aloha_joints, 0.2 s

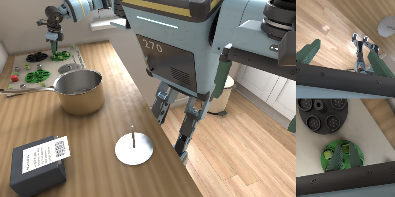R joints 123 121 -109 107 -110 69 -140, 244 -694 39, 20 -24 -95, -75 -66 1, 16. L joints 23 122 19 121 127 -89 36, 343 369 303, 0 0 -100, 0 -100 0, 110. Torso joints 441. Base. Camera 626 392 506, -57 -52 -64, -67 74 -1
[0.406, 2.125, 0.335, 2.112, 2.214, -1.545, 0.628, 1.00, 2.155, 2.108, -1.895, 1.876, -1.921, 1.203, -2.451, 0.15, 0.441, 0.000, 0.000, 0.000]

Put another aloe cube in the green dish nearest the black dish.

[0.402, 2.125, 0.334, 2.113, 2.213, -1.543, 0.628, 1.00, 2.157, 2.108, -1.915, 1.874, -1.929, 1.188, -2.446, 0.23, 0.442, 0.000, 0.000, 0.000]
